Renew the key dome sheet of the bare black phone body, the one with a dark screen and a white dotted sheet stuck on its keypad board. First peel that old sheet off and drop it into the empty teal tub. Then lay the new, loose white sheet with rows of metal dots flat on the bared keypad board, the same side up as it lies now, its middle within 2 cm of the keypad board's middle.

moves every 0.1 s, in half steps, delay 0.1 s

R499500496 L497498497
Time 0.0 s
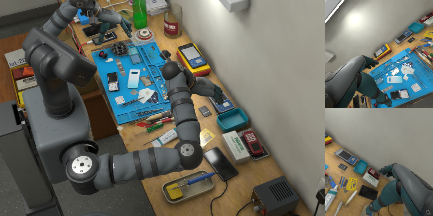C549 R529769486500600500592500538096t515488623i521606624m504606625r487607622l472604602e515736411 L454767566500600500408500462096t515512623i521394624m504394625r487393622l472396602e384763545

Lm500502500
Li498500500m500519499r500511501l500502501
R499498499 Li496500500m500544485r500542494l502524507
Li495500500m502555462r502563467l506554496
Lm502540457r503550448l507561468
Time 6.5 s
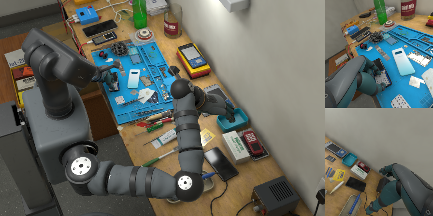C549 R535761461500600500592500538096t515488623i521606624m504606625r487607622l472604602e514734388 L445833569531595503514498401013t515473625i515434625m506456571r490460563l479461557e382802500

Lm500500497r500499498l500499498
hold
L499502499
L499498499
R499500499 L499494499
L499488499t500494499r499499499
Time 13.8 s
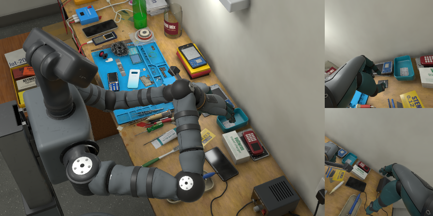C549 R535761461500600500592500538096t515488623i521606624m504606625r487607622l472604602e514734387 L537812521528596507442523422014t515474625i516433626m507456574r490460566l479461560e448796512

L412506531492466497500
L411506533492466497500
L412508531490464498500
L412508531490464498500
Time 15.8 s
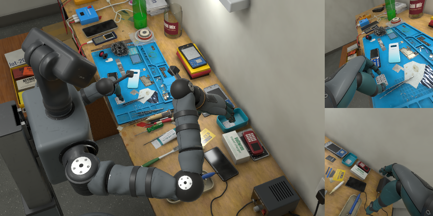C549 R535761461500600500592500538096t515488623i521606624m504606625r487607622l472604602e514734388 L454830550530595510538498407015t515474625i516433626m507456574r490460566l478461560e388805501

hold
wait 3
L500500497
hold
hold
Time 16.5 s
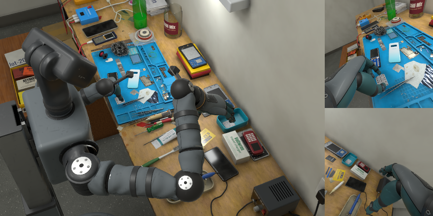C549 R535761461500600500592500538096t515488623i521606624m504606625r487607622l472604602e514735388 L454831550529595511538499407015t515474625i516433626m507456574r490460566l478461560e388804500

hold
L497506497
L496514498
L496514498
L497510500
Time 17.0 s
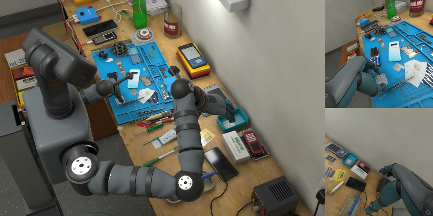C549 R535761461500600500592500538096t515488623i521606624m504606625r487607622l472604602e514734388 L453833550529595510538499407015t515474625i516433626m507456574r490460566l478461560e387804500

L497508503
L497506503
L499506501
hold
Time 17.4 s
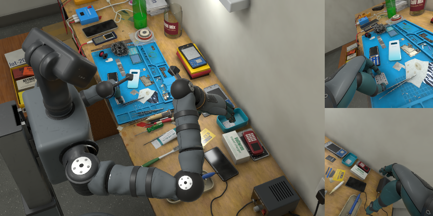C549 R535761461500600500592500538096t515488623i521606624m504606625r487607622l472604602e514734388 L453834551529595511538499407015t515474625i516433626m507456574r490460566l478461560e387804499

L499504499i499500500
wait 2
Lt500498500i500502500
Lt501494499i501506499m500500499r500500499l500500499
Lt501492498i501507498m500500497r500500497l501500497
hold
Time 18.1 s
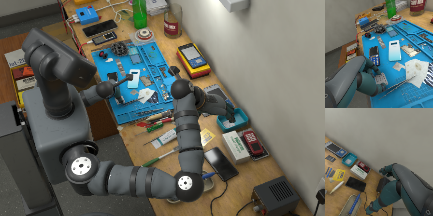C549 R535761461500600500592500538096t515488623i521606624m504606625r487607622l472604602e514735388 L453834551529595511538499407013t515473625i515433626m507456574r490460566l478461560e387804499

Lm500500497r500500497l501500497
Lm500500497r500500497l500500498
Lm500500497l500500498
hold
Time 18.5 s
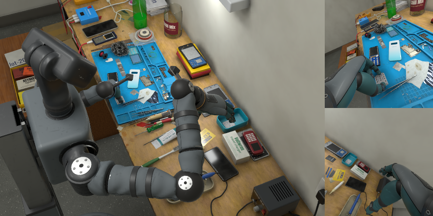C549 R535761461500600500592500538096t515488623i521606624m504606625r487607622l472604602e514735388 L453835551529595511538499407013t515472624i516433625m507456570r490460562l479461556e387804499

Lm500500497r500499498l500499498
hold
L499500499
L499496499
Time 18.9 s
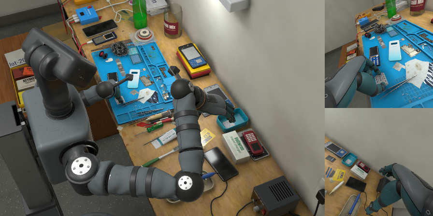C549 R535761461500600500592500538096t515488623i521606624m504606625r487607622l472604602e514735388 L453835551529595511538499407013t515472624i516433625m507456566r490459559l479460554e387804499

L499490499
L499484499500498500500t500496499i500505499e505498512
L499478499m500500501
L499476499500500500500r500500501l500500501
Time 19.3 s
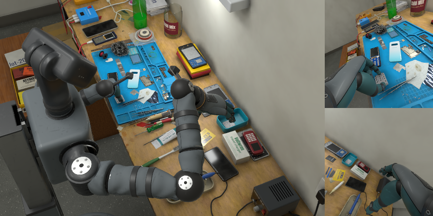C549 R535761461500600500592500538096t515488623i521606624m504606625r487607622l472604602e514734388 L453832551529595511539499408013t515473624i515433625m507456566r490459559l479460554e387804500

L499484499
hold
hold
hold
L495498507500504500500
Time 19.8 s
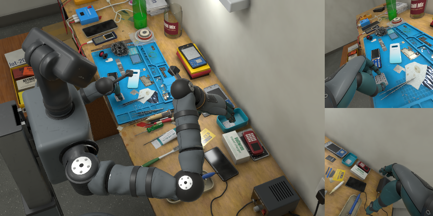C549 R535761461500600500592500538096t515488623i521606624m504606625r487607622l472604602e514734388 L453830551529595511538499408013t515473624i515433625m507456567r490459560l478460555e388804501

L492498515500508500500
L486498529500512500500
L481496542500516500500
L478494553500522500500
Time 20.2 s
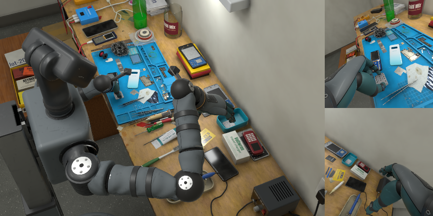C549 R535761461500600500592500538096t515488623i521606624m504606625r487607622l472604602e514734388 L452829555529595509533499406013t515473624i515433625m507456567r490459560l478460555e385802503

L476496557501524499500e462468532
L479500546501520499500
L484506530501516499500
L491512517
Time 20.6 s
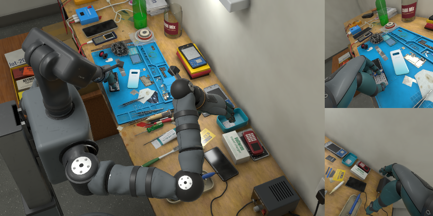C549 R535761461500600500592500538096t515488623i521606624m504606625r487607622l472604602e514735388 L447829566531595504517499402013t515473624i515433625m507456567r490459560l478460555e377796509

L494516508501502501500
L499514501
L499508499
L499502499
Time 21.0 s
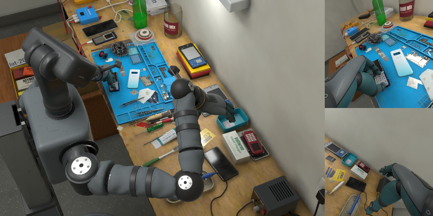C549 R535761461500600500592500538096t515488623i521606624m504606625r487607622l472604602e514735388 L446832569530595503513499401013t515473624i515433625m507456567r490459560l478460555e376795509

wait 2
Lm500500502r500500501l501500501
Lt500499500i500502500m500501503r500500502l501501502
Lt500501500i500499500m499500505r500501505l501502503
Lt500502500i500498500m499500505r500501505l500502503
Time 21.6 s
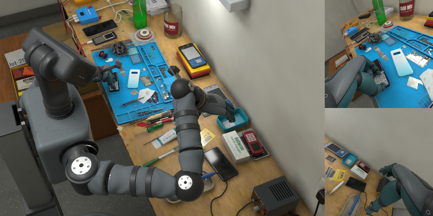C549 R535761461500600500592500538096t515488623i521606624m504606625r487607622l472604602e514735388 L446833569530595503513499401013t515473624i515433625m507457569r490459561l479460556e376795509

Lt500503500m500499504r500500502l500500502
Lt500502500m500500502r500500501
Lm500500501l500499501
L499496499l500500501
L499490499
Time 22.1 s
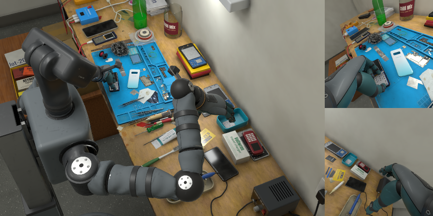C549 R535761461500600500592500538096t515488623i521606624m504606625r487607622l472604602e514735388 L446833569530595503513499401016t515475624i515431625m506457574r490460565l479461559e376795509

L499482499
L499472499
L494454503
L488432511e492480529
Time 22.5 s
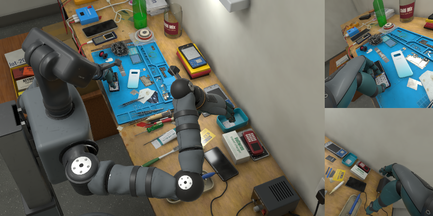C549 R535761461500600500592500538096t515488623i521606624m504606625r487607622l472604602e514735388 L446829569530595503514499401016t515475624i515431625m506457574r491460566l479461559e376795510

L478422520e490472536
L469422531
L466430537
L467442535
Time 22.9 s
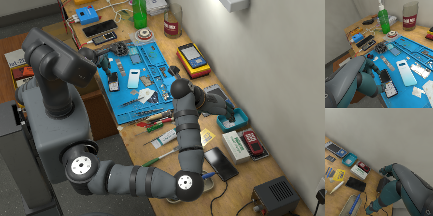C549 R535761461500600500592500538096t515488623i521606624m504606625r487607622l472604602e514734388 L442813574530595503514499401016t515475624i515431625m506457574r491460566l479461559e374790516

L473458527
L482472516
L491482508
hold
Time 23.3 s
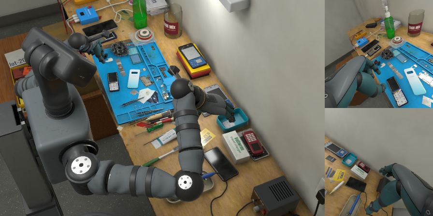C549 R535761461500600500592500538096t515488623i521606624m504606625r487607622l472604602e514734388 L436804580530595503513499401016t515475624i515431625m506457574r491460566l479461559e374787520

hold
hold
hold
hold
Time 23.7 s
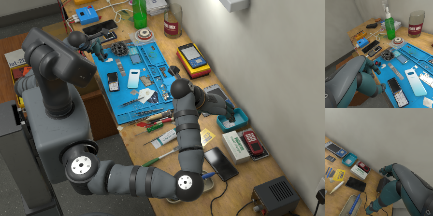C549 R535761461500600500592500538096t515488623i521606624m504606625r487607622l472604602e514734388 L436803581530595503513499401016t515475624i515431625m506457574r491460566l479461559e374786521

hold
L497498497
hold
hold
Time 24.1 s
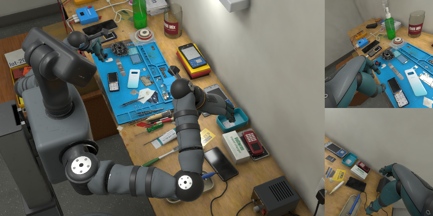C549 R535761461500600500592500538096t515488623i521606624m504606625r487607622l472604602e514734388 L436803581530595503513499401016t515475624i515431625m506457574r491460566l479461559e374786520

done
